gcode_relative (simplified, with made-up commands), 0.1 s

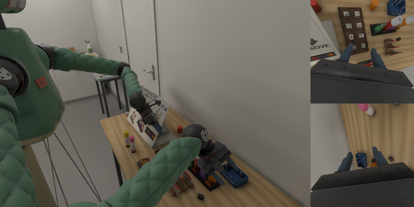R 822 -446 209, 57 -15 -81, -82 -24 -53, 60. L 660 -38 167, 49 -22 -84, -11 -97 19, 54. Base. Camera 500 -892 756, 15 89 -44, 98 -20 -7

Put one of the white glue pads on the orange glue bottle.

T2 G91 G1 X-10.7 Y24.2 Z0.8 A-1.5 B0.4 C4.1 S54.2
